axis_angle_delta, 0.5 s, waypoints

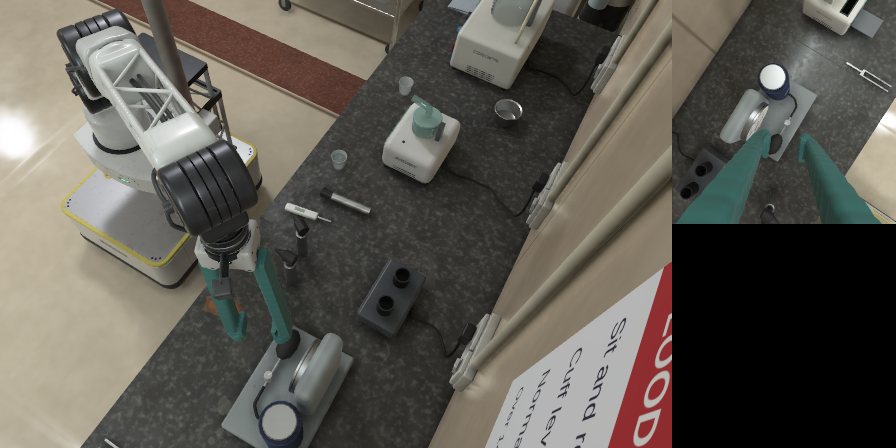R 503 920 261, 4 9 -100, 45 -89 -6, 52. Camera 717 1179 1197, -44 -23 -87, -51 86 3

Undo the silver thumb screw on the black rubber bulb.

position: 2.6 0.5 -0.9; rotation: 0.29 -0.44 0.85 1.6
